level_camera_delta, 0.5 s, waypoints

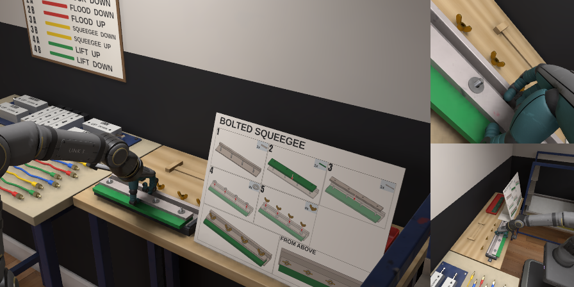R -188 753 1187, 0 100 1, 58 0 82, 22, tips 14 16 91, 14 62 91, 5 38 53. Base. Camera 784, -1 45 89, 100 2 0

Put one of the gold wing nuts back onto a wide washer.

R482466506499502499499t500501500i500500500m500500505 B500500500
